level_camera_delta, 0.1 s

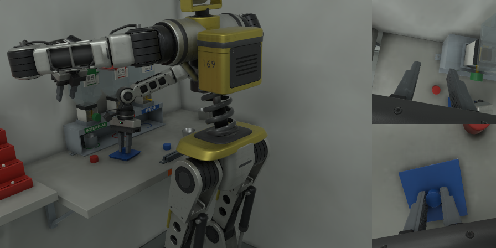R -257 583 1431, -8 98 -16, -87 0 49, 21. L -444 356 1399, -35 88 33, 69 0 72, 42. Base. Camera 610, -1 32 95, 100 4 0

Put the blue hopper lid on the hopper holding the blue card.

R500492500500500500494 B500500500
